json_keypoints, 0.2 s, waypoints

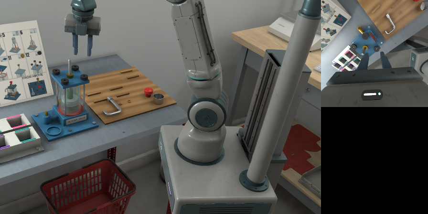R 442 -281 1134, 0 1 -100, -99 12 0, 34. Base. Camera 406 967 1750, -17 -82 -55, -99 13 12
{"arm": {"points": [441.6, -281.2, 1253.6, 468.9, -283.8, 1133.6, 415.1, -277.2, 1133.5]}, "base": [0.0, 0.0, 0.000]}

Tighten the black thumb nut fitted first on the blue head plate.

{"arm": {"points": [445.4, -287.5, 1252.5, 471.5, -279.1, 1132.6, 419.5, -294.4, 1132.4]}}
